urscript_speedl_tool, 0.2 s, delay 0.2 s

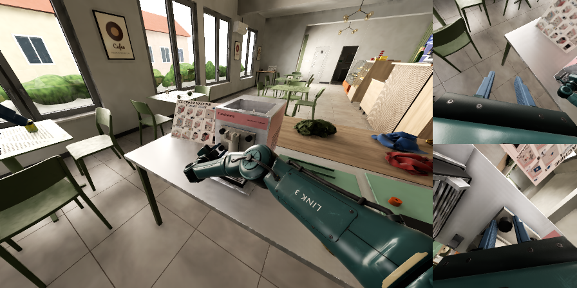R 25 374 601, 54 0 84, -68 -59 44, 34. L -471 116 303, -13 77 63, 98 0 20, 43. Base. Camera 529, 0 50 86, 100 0 0

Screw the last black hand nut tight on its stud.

speedl(in_tool([-0.003, 0.001, -0.001, -0.02, 0.01, -2.21]), a=5) # right
rq_move(177) # right
speedl(in_tool([0.000, 0.000, 0.000, 0.00, 0.00, 0.00]), a=5) # left
rq_move(155) # left
set_base([0.000, 0.000, 0.00])
